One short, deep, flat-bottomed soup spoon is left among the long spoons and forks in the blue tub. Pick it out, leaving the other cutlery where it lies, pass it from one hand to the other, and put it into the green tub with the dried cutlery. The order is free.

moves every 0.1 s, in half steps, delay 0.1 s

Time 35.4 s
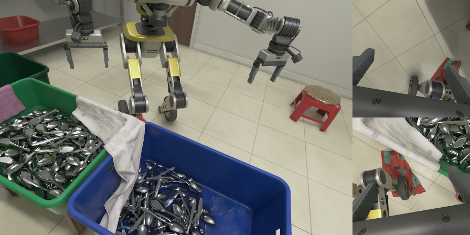C541 R429596418500600500405500468110e368528454 L603593424500600500405500468110e610553494

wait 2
R502502496501504497500
R504506491500512493500
R507510484501520490500e498520501
R511512477502528487500e497540502 Le502494503
R516516472501534483500e498546501 Le502496499
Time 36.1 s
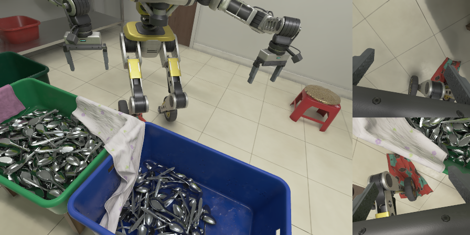C541 R430597415505600500403505478110e368529454 L603593424500600500405500468110e610552494

R521520466504540479500
R529520459504544476500
R537528456509548476500e511560487
R546530453510550475500e516562481 Le497506499
R556530449514550473500e522560475
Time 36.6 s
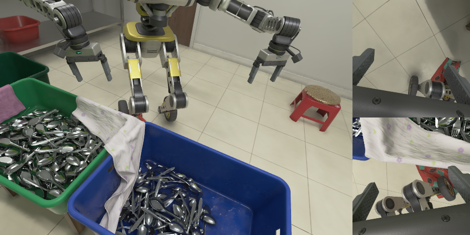C541 R439604404527596499406527523110e370546451 L603593424500600500405500468110e610552494

R564530447515548474500e530554465
R574528445518546475500e538548455
R583526444517542478500e547546450
R590522445518540480500e553536444
R594516447518536484500e560526440
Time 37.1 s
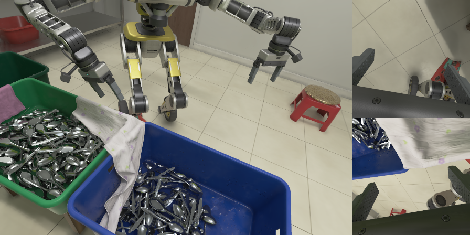C541 R459612390547588499431537562110e381559439 L603593424500600500405500468110e610553494

R595510449517534490500e565514437
R594506450514530492500e567502438
R589500450511528495500e567490440
R582496450509526499500e567482445
R574490452504524502500e565474449
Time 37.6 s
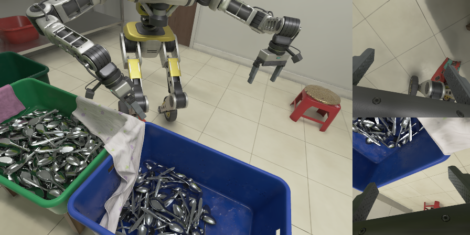C541 R484613376552585497454531583110e399559423 L603593424500600500405500468110e610553494

R563486454501522502500e558470457
R554482458499520503500e552470466
R544482461498518504500e548468471
R535482465496514505500e541466475
R526484470495512503500e532474483
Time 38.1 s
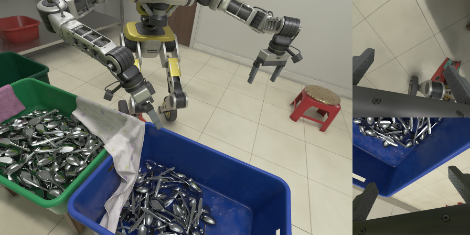C541 R497609366548587488467530589110e411553415 L603593424500600500405500468110e610553494

R519486477497508502500e523478488
R512490485498506501500
R505496492
hold
hold
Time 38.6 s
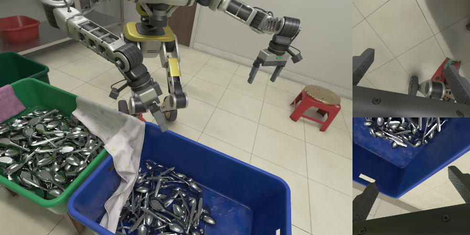C541 R500607362546587484472532591110e417548412 L603593424500600500405500468110e610553494

hold
R500502500 L500504500
R500510500e498512501 L500512500e500512500
R500524500e498524501 L500524500e500524500
R500538500e498536501 L500536500e500536500
R500546500e500544500 L500546500e500544500
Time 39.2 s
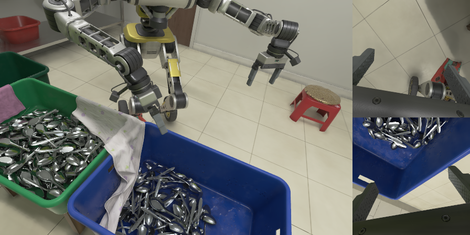C541 R500611361546587484472532590110e417552412 L603598424500600500405500468110e610557494

R500556500e501552502 L500556500e498550501
R500548500e500546500 L500548500e500544500
R500544500e498542501 L500542500e500542500
R500540500e498540501 L500542500e500542500
R500540500e498540501 L500542500e500540500
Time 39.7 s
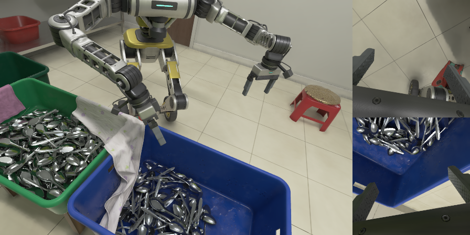C541 R500624362546587484472532591110e417565412 L603611424500600500405500468110e610569494

R500538500e500540500 L500540500e500540500
R500538500e498540501 L500538500e500540500
R500540500e500540500 L500538500e500540500
R500540500e500540500 L500538500e500540500
R500538500e500538500 L500540500e500540500
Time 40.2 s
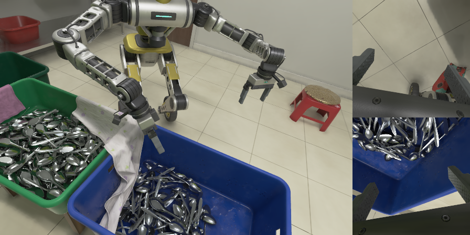C541 R500635362546587484472532591110e417575412 L603621424500600500405500468110e610580494

R500540500e500538500 L500540500e500540500
R500540500e500540500 L500542500e500540500
R500540500e500540500 L500538500e500540500
R500536500e498538501 L500536500e500538500
R500528500e497534499 L500528500e502534499
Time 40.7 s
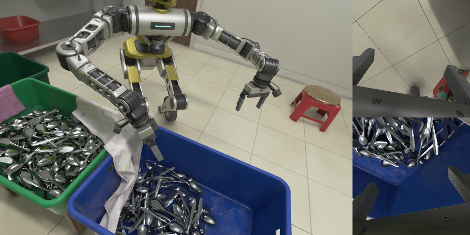C541 R500645362546587484472532591110e417584412 L603631424500600500405500468110e610589494

R500516500e497522499 L500516500e502524499
hold
R500500500
L500502500
hold
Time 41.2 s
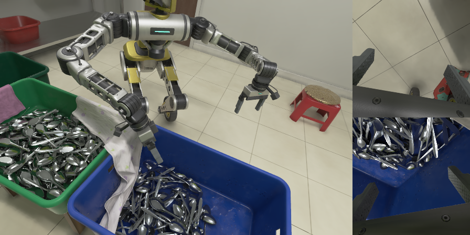C541 R500647362546587484472532590110e417588412 L603634424500600500405500468110e610594494

hold
R500520484490500506468
R496538467479500515460
R497558453470500523460
R496566444463500527460
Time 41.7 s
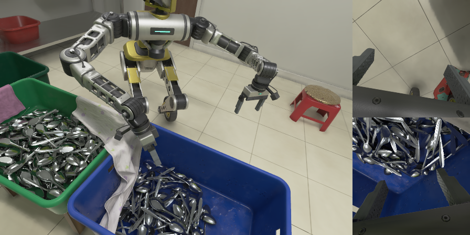C541 R500654356538588472468540586068e421590411 L603634424500600500405500468110e610594494

R494570440460500531460
R494564440459502529475
R500566446467502523500
R502568454479500515500e566536509
R504560465491500508500e561532512
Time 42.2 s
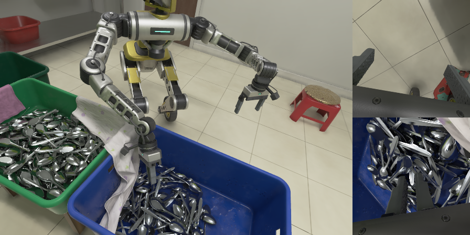C541 R499671342519583448458555572013e434596411 L603634424500600500405500468110e610594494

R505546474
R503528486
R501510495
hold
hold
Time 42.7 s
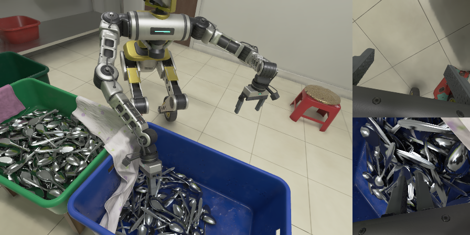C541 R500679338517582446457556571013e444602413 L603634424500600500405500468110e610594494

R501508495
R503516489
R506520487
R503518486
R503514489501500502500
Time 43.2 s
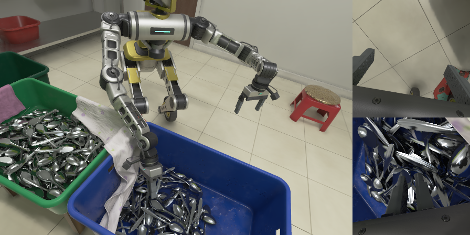C541 R501682335517582446457556571013e451605416 L603634424500600500405500468110e610594494

R500510493
R502504496
hold
hold
R500500500500500500486
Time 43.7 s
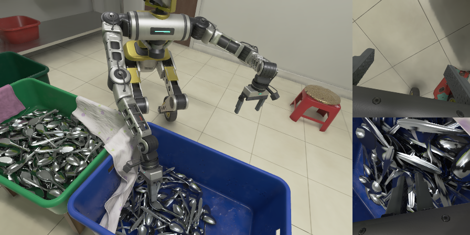C541 R501684334517583446456555571013e456607418 L603634424500600500405500468110e610594494

hold
hold
hold
hold
hold
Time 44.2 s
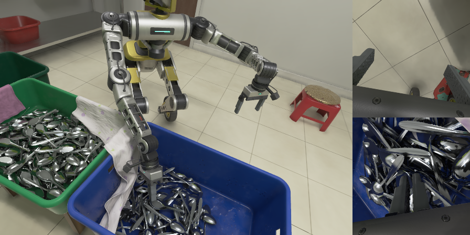C541 R501683334517583446457555571006e456607418 L603634424500600500405500468110e610594494

hold
hold
hold
hold
hold
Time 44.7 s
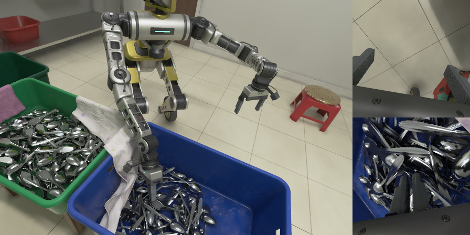C541 R501683334517582446457555571006e456607418 L603634424500600500405500468110e610594494

R499494503
R499486505
R496468509
R496456512
R494448513
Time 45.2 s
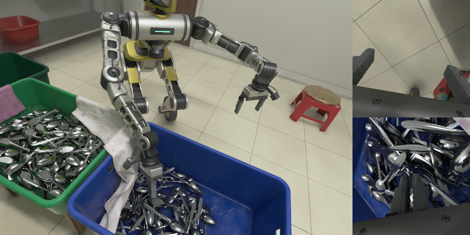C541 R501679335517583446456555571006e450604415 L603634424500600500405500468110e610594494

R495450515e455460483
R497468511
R498488504
hold
hold
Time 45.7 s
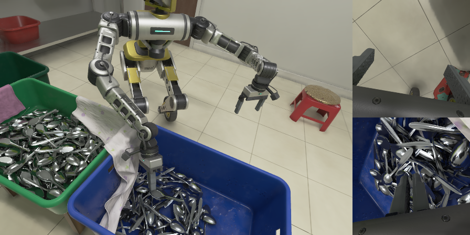C541 R499671338517583446456555571006e441597411 L603634424500600500405500468110e610593494

R504472510504496495500 L472486489489510509490
R505442520509490492500 L442468474475520517474
R506414529513484490500 L413454462463530525500
R509400537515480486500e439450493 L395448454456538532485
R508390540517478485500e441446496 L384444452454542535500
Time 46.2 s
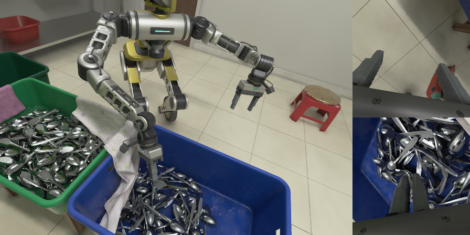C541 R501654344528585455453553571006e429589410 L586625416481596478403478491069e610595496

R504390545518476484500e444454501 L380446449454540535486
R495398553522472482500e439464507 L375450450455538534500
R483406560524468478500 L371452450454538533491e475538471
R475424567530464477500 L369460451458536531500e467538462
R467432569531460474500 L368460449459534529491
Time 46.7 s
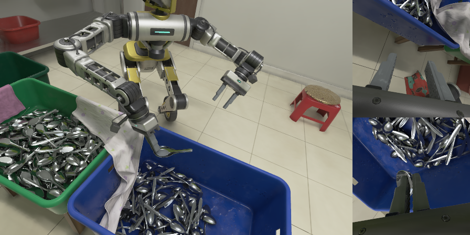C541 R499631356549585479445549568006e416580411 L556613404446573458416457533046e606602491

R459452572532458471500 L368472449464532529500
R454458570532458471500 L371474450463530527493
R458470561529464475500 L385480458468528524500
R464480548524472481500 L406484466474522518500
R479490527513484490500 L445490480484512512500
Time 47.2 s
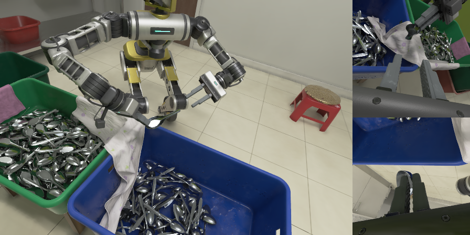C541 R488619374568570523433546559006e403584416 L521606391419541459443457570030e589613475

R492496510505494497500
hold
hold
L500502500
hold
hold
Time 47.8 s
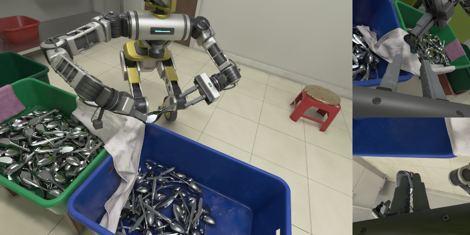C541 R487618376568569526432545558006e403584417 L519606390417538459445457572030e587615474

hold
L500502500
hold
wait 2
L490502495502500499500
L478506490
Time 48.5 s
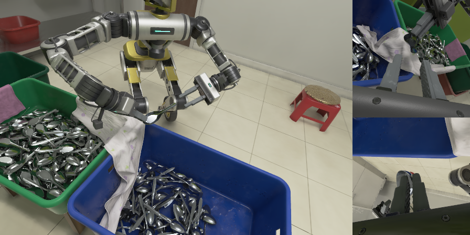C541 R487618376568569526432545558006e403584417 L518606390417539459445457572030e587615474

L467510485503498498500
L463512482505498497500
L470510485503498498500
L480506491502498499500
L490504495
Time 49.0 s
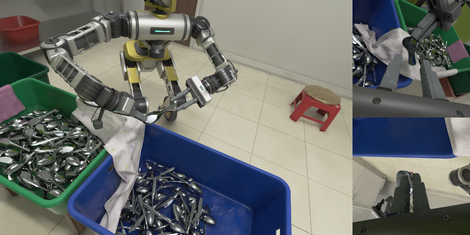C541 R487618376568569526432545558006e403584417 L510608386418541459443456570030e582614469

L496500498
hold
L500500500500500500470
hold
hold
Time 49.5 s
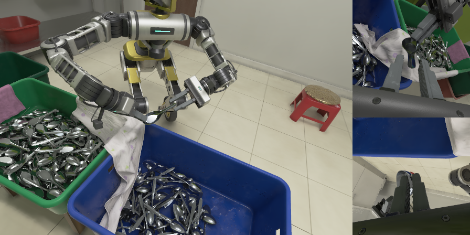C541 R487618376568569526432545558006e403584417 L510609386419541459443456569011e582614469

hold
hold
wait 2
R485484495500500500511 L500500500500500500500
R467466492500500500531 L496502500
R435454493499500505500 L476506503501500497500
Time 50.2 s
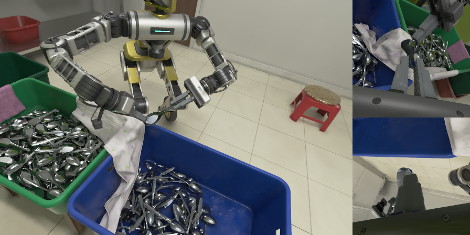C541 R484616375568569526432545558012e401583417 L510609386419542459443456569010e582614469

R408456500498498513515 L449514505501500495500
R387472511497494523500 L416522509500500493500
R380492522496492528511 L394532511502500492500
R376502527495492531500 L382534514501502490500
R375504529495494531511e450478540 L382534514501502490500e463502482
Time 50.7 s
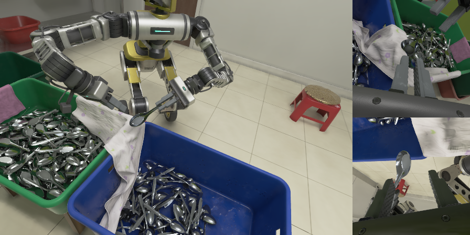C541 R461609377557578526425536555053e392578423 L494613388421546460441458569010e575615465

R375504529497494530500 L383538513503500489500e429500468
R380502526497494530505 L385540512503500486500
R401502523497494525500 L383546513503502486500
R431502517497496518500 L390554511502502487500
R463502509 L394560511502500487500
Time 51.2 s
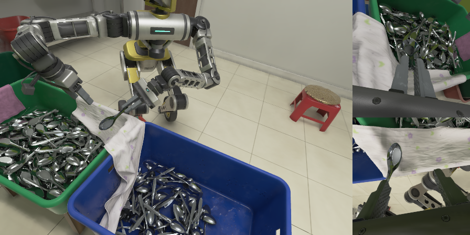C541 R428609384532592525414516549069e379574434 L459625391426556462437464569010e551615456

L400564512500500488500
R497500499501498502500 L413562511501500490500
L430560508501500490500
L456564501e454496502
L477568497e478496499
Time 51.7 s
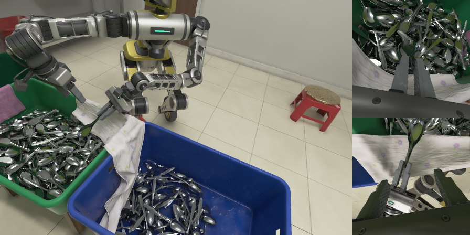C541 R425609385529592525413514548069e379574435 L437640394432563463434470569010e533615456

L494556494e495496499
L501534497e499498498
L503516498
hold
L500504500502500499500
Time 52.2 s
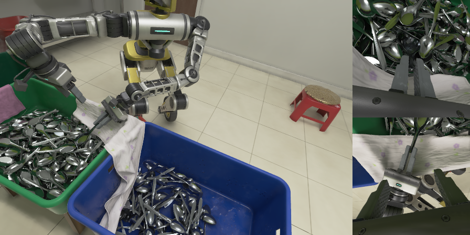C541 R425609385529592525413514548069e379574435 L435651393432563463434470569010e531615456

L500502500
hold
hold
hold
hold
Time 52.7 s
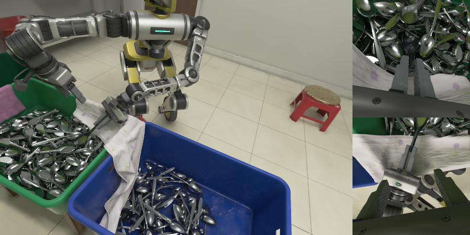C541 R425609385529592525413514548069e379574435 L435652393432563463434470569010e530615456

L500498500
hold
hold
hold
hold
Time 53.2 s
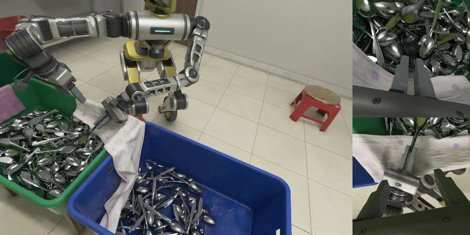C541 R425609385529592525413514548069e379574435 L435651393432564463434470569010e530615456

hold
hold
hold
hold
hold
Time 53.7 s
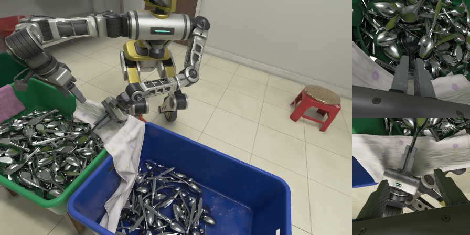C541 R425609385529592525413514548069e379574435 L435651393432564463434470569010e531615456

hold
hold
hold
hold
hold
